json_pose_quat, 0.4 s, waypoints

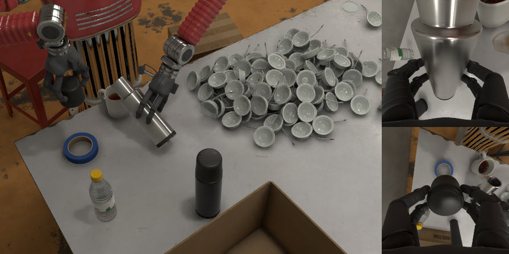R 421 -259 305, -1 0 -100, -34 94 0, 56, tips 18 -36 146, 18 36 146, -18 36 146, -18 -36 146. L 482 -50 115, 12 -59 -80, -55 63 -54, 65, tips 19 40 146, 18 -41 146, -18 -41 146, -18 40 146. Camera 1494 -514 1402, -54 33 -78, 54 84 -1
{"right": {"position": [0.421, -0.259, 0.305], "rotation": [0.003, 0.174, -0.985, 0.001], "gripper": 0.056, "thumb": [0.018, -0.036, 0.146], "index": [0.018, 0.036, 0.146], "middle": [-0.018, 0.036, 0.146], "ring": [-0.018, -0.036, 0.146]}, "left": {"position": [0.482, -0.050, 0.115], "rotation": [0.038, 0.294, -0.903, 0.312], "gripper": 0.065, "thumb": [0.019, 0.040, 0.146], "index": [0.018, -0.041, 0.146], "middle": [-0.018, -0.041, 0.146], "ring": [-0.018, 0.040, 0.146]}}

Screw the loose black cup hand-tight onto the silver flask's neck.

{"right": {"position": [0.421, -0.257, 0.306], "rotation": [0.002, 0.183, -0.983, -0.001], "gripper": 0.041, "thumb": [0.017, -0.002, 0.134], "index": [0.022, -0.012, 0.125], "middle": [-0.014, -0.011, 0.126], "ring": [-0.014, 0.011, 0.127]}, "left": {"position": [0.491, -0.056, 0.126], "rotation": [0.118, 0.394, -0.837, 0.361], "gripper": 0.051, "thumb": [0.018, 0.005, 0.136], "index": [0.018, 0.008, 0.128], "middle": [-0.018, 0.009, 0.128], "ring": [-0.018, -0.009, 0.127]}}
